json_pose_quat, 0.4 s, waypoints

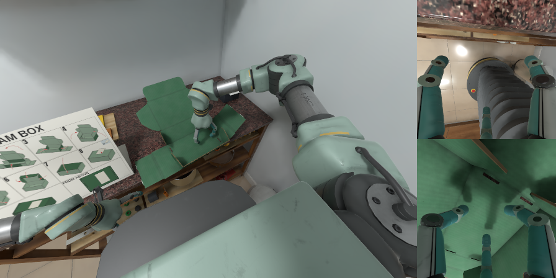R 521 -189 853, 0 0 -100, -98 -17 0, 73, tips 0 -45 147, 38 22 147, -38 22 147. L 323 215 788, 13 -17 -98, 62 -76 21, 142, tips 0 82 147, 71 -41 147, -71 -41 147. Base. Head -24 51. Camera 95 -30 1395, 57 -26 -78, -41 -91 0
{"right": {"position": [0.521, -0.189, 0.853], "rotation": [0.001, -0.766, 0.643, -0.001], "gripper": 0.073, "thumb": [0.000, -0.045, 0.147], "index": [0.038, 0.022, 0.147], "middle": [-0.038, 0.022, 0.147]}, "left": {"position": [0.323, 0.215, 0.788], "rotation": [0.100, 0.937, 0.333, 0.033], "gripper": 0.142, "thumb": [0.000, 0.082, 0.147], "index": [0.071, -0.041, 0.147], "middle": [-0.071, -0.041, 0.147]}, "base": [0.000, 0.000, 0.000], "head": [-0.422, 0.898]}

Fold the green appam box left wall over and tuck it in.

{"right": {"position": [0.521, -0.191, 0.853], "index": [0.039, 0.022, 0.147], "middle": [-0.039, 0.022, 0.147]}, "left": {"position": [0.324, 0.214, 0.788]}}
